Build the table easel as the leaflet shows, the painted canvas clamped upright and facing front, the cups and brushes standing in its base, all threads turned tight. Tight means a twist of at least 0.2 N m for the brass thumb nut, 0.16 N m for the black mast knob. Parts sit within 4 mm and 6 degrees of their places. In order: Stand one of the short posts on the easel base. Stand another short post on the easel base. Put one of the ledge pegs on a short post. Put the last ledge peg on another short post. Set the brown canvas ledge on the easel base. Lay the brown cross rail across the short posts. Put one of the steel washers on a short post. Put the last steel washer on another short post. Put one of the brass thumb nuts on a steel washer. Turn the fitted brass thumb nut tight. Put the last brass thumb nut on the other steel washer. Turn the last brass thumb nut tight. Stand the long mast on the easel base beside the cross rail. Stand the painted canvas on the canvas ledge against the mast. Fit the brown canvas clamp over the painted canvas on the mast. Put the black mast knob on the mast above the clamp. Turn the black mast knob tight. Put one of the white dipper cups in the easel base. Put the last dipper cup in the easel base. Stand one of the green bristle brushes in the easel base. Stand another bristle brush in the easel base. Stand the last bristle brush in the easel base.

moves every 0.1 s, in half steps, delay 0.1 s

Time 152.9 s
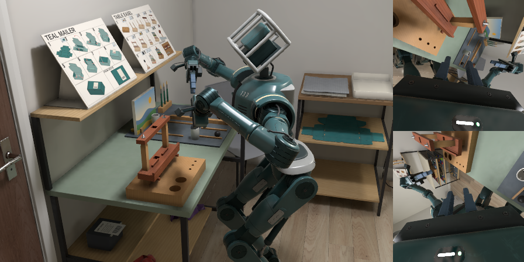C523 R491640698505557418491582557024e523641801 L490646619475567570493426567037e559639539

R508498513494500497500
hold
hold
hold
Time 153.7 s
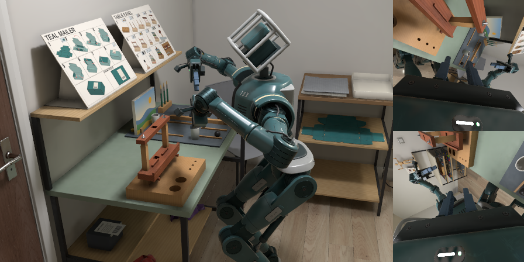C523 R495639706506550414496586550024e535642807 L489646621476566571494426567037e557639541

R498500502 B502474470
B503470464
B503467460
B503465458
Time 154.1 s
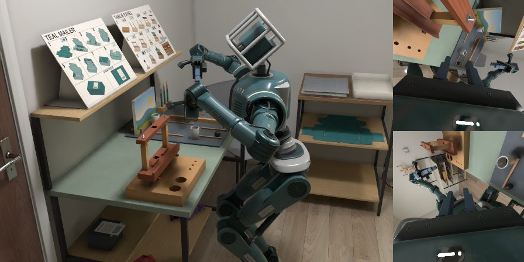C523 R496639723499550413500587550024e545642820 L483646639482567573499426567037e544639553

B503464457
B503463456
B503464457
B503466459
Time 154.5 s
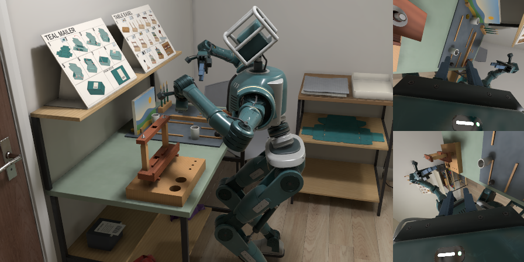C523 R500639748488550414507587550024e561642838 L477646665492567574508426567037e526639572

B503469462
B503472466
B502476471
B502481478
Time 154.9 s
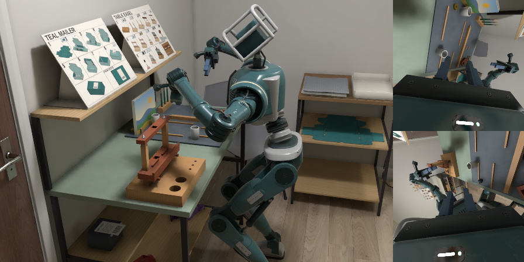C523 R507640769478550416512587548024e577642851 L474646690500567575516426566037e513639592

B501487485
R500500498 B501493492
hold
hold
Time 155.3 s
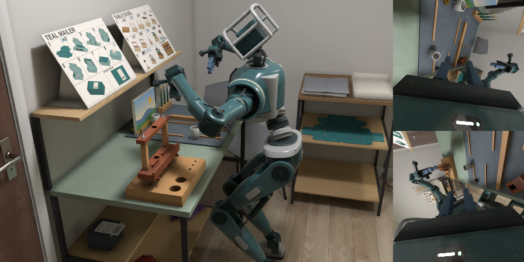C523 R510640778474550417515587548024e585642857 L474646701504567574519426565037e508639601

hold
hold
hold
L480526529491502507500
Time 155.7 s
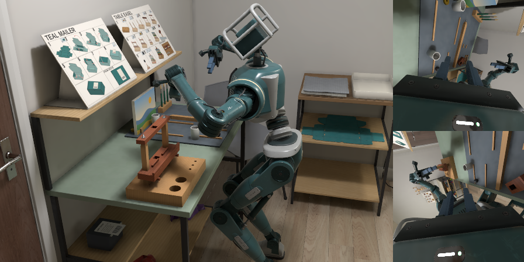C523 R510640778474550417515587548024e585642857 L474646701504567575519426565037e508639601

L461552556480504515500
L451564571474504518500
L453562569474502518500
L454562567474502520500
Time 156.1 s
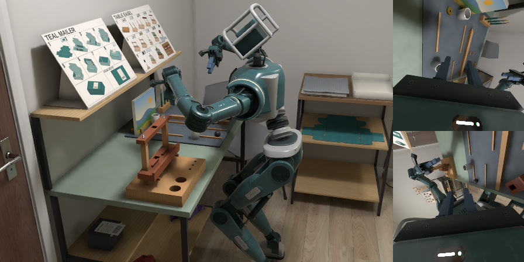C523 R510640778474550418515587548024e585642857 L467656712499576564527438574037e496638608

L456562564473502522500
L456562562471502522500e434482579
L457560558471502522500
L457560554471502522500
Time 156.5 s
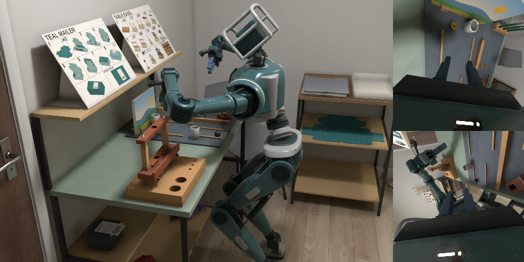C523 R510640778474550418515587548024e585642857 L457669725488587548537459584037e480635624

L456562550471504522500
L454566548471504524500
L451572543473504524500
L456570532478504519500
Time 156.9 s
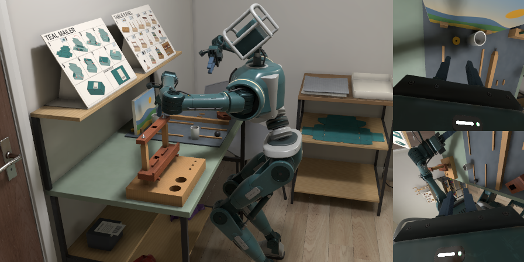C523 R510640778474550418515587548024e585642857 L448683736474592530544484588037e470634643

L463562523484504516500
L474548516489504511500
L483536508493502507500
L491514505497500504500
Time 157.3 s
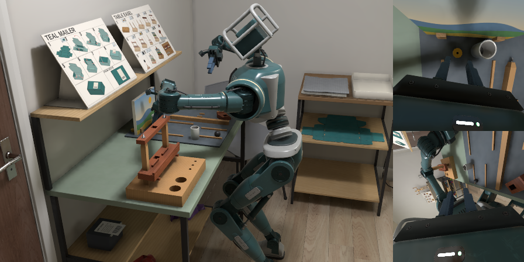C523 R510640778474550418515587548024e585642857 L441695741466592521548498588037e467637654

L496508503
hold
hold
hold
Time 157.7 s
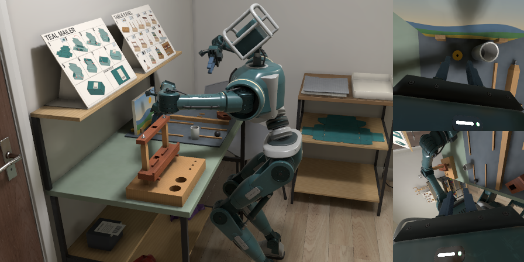C523 R510639778474550417515587548024e585642857 L440696741464591520548500588037e466638656

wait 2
L490512501498502500500
L480526503496502499500
L480530505
L487526506
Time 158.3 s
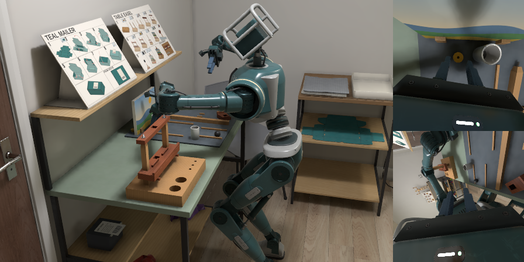C523 R510640778474550417515587548024e585642857 L438699741465592519548501588037e466639657

L492524503
L492520503
L494512503
hold
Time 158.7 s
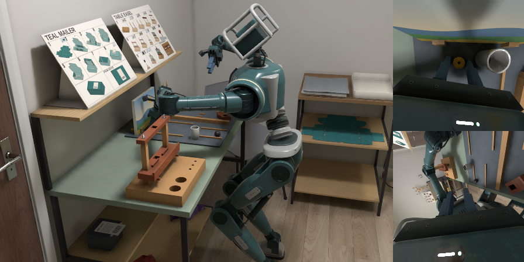C523 R510640778474550417515587548024e585642857 L436704742465592518548501587037e466641659

hold
hold
L500500500500500500463
hold
hold
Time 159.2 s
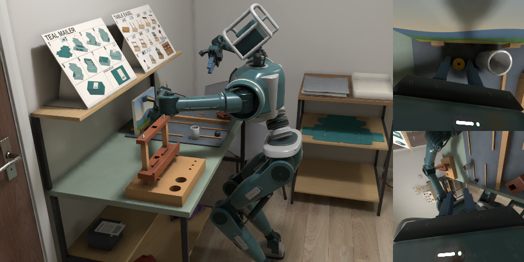C523 R510640778474550417515587548024e585642857 L436704742465592518548501587034e465642659

hold
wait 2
L500496500
L502488500
L502480500e501482496
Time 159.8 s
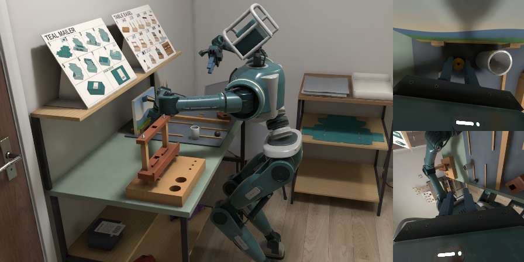C523 R510640778474550417515587548024e585642857 L436704742465592518548501588026e465642659

L502478500
L500480500
L500488500
L498494500
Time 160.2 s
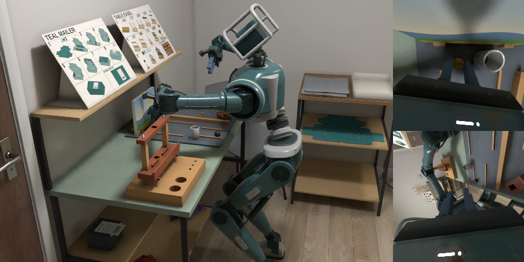C523 R510640778474550417515587548024e585642857 L436700742465592518548501587026e466639659

hold
hold
hold
L504452497506498501500
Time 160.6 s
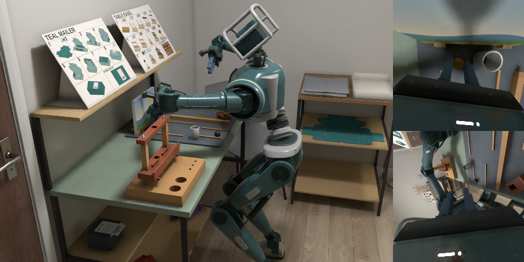C523 R510640778474550417515587548024e585642857 L436699742465592518548501588026e466638659

L507406491512494500500
L510384481516490500500
L510394468520490499500
L505412449528494500500
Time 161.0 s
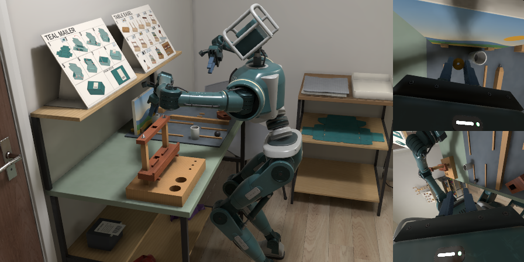C523 R510640778474550417515587548024e585642857 L437681740464590525544493590026e467633653

L501434429536496499500
L496454422540498499500
L492464422540498499500
L486470423538496501500
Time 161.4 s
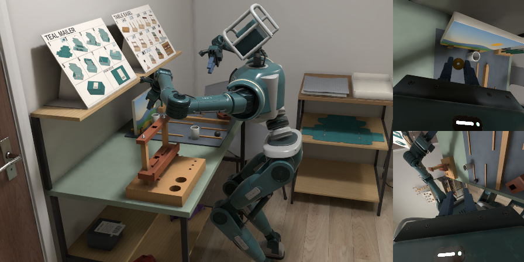C523 R510639778474550417515587548024e585642857 L437668725463580547541469586026e476634631

L483470419539494503500
L485468415539494503500
L486464411539494503500
L487460405537490505500
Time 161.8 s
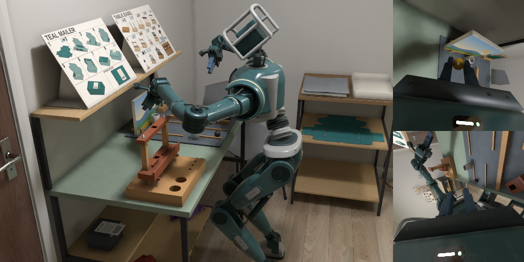C523 R510640778474550417515587548024e585642857 L434661708460564566539447575026e492640611

L489454401537488505500
L491448398535486503500
L493446398531482504500
L495444398529478504500
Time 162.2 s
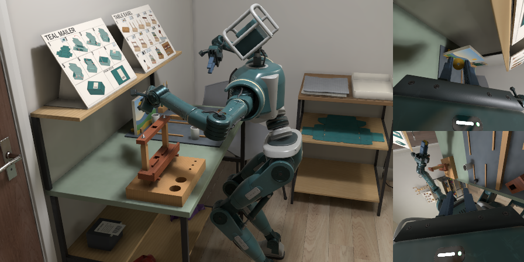C523 R510640778474550417515587548024e585642857 L432651687452544576534429562026e512643599

L497444398525476503500
Re500500502 L501444397520474501500e571510485
L507448396518472500500e569512489
L516460393516468498500e574512494
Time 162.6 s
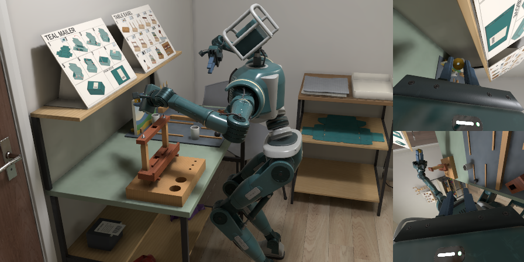C523 R510640778474550417515587548024e585642857 L431639665437530572525420555026e529643594

L526472394509466495500
L533486401505464491500
L534498409502464488500
L534506419502464486500
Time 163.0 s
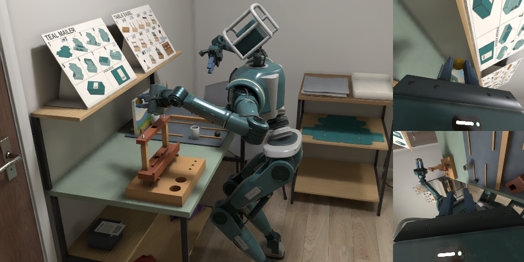C523 R510640778474550417515587548024e585642857 L437634643422529555507416553026e545644593

L532508423500464482500
L529504428497466480500
L527500428495468478500
L525500430495468476500
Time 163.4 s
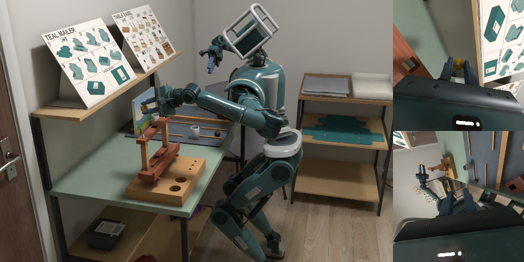C523 R510640778474550417515587548024e585642857 L443635627415540534482417553026e559640594

L524500434493470475500
L522502437493472475500e505470505
L520504439492472473500e499468504
L519508443492474471500
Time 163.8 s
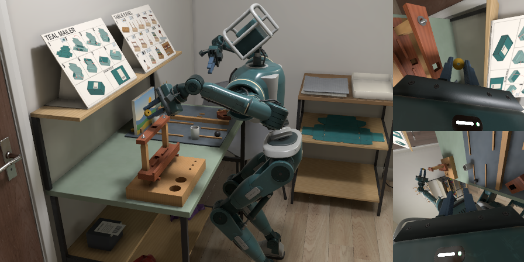C523 R510640778474550417515587548024e585642857 L448635612419557513456425550026e562633596

L517510445492474471500
L517512447492474471500
L516514452492476471500
L512512456492476469500
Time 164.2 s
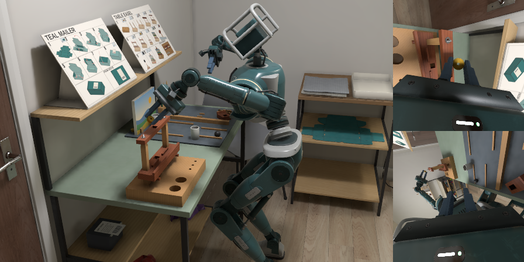C523 R510640778474550417515587548024e585642857 L452637601432573495432440543026e560624597

L508508457492476469500
L505504459490478469500
L503502463490478469500
L496500466490478469500
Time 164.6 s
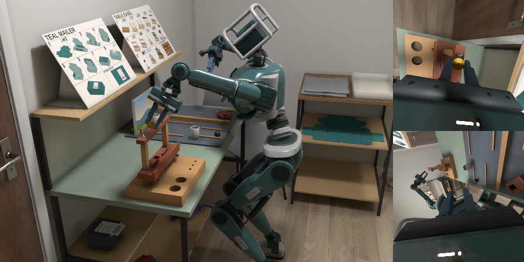C523 R510640778474550418515587548024e585642857 L454638592453586479414461534026e553616598

L488500471490478469500
L477502475488478469500
L469506482488480471500
L468510488491482475500
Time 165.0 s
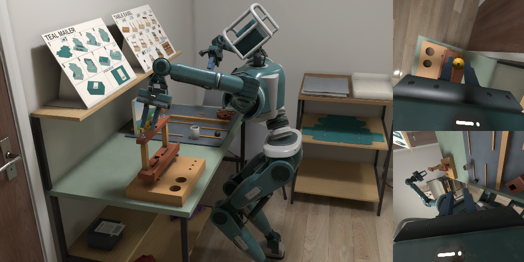C523 R510640778474550418515587548024e585642857 L451638586478592466403484521026e538608601

L475512491493486479500
L481510494494490487500
L488506498495494493500
L494502499497498496500
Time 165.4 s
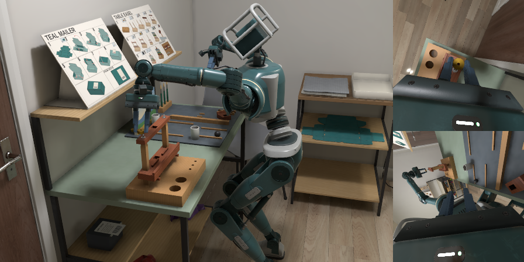C523 R510640778474550418515587548024e585642857 L446641584494592460401498511026e524603606

hold
L500500498
hold
hold
hold
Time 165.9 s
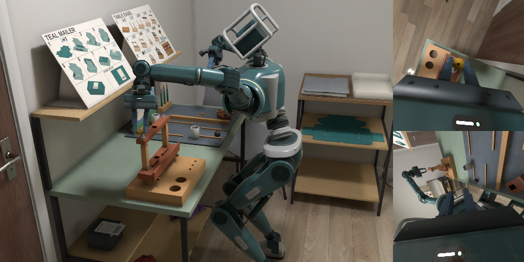C523 R510640778474550417515587548024e585642857 L445641584495591460401499511026e522603607

hold
L501500504500500498500
L501500508
L501500510
L503500510
L503500510500498500500
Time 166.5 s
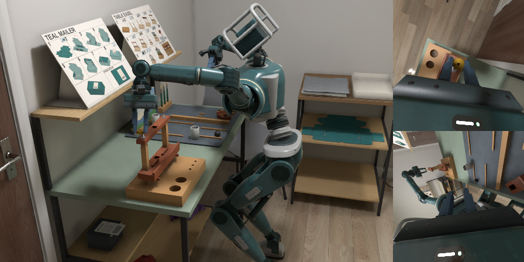C523 R510640778474550417515587548024e585642857 L445641585496591460401500511026e522602608

L503500510
L503500510498500498500
L503498510
L504498512
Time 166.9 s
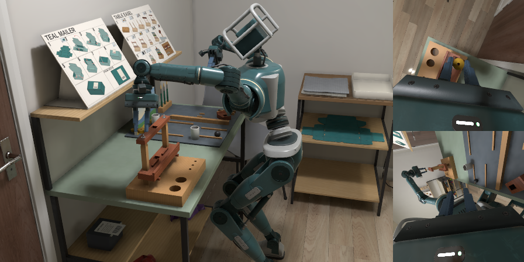C523 R510640778474550417515587548024e585642857 L446641587496591459401501511026e523602608

L504500512
L503502510
L503502508
L501504506
